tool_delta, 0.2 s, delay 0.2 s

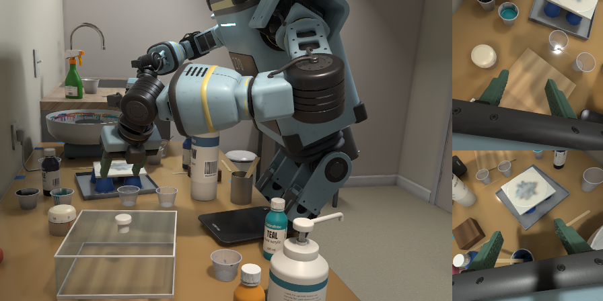R -273 244 1397, -6 71 -71, -100 0 8, 84. L -215 287 891, -34 81 47, 84 4 53, 60. Base. Camera 1117, 1 25 97, 100 -5 0

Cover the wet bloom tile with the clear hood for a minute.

R500500500500500500500 L449495441521501472500 B500500500
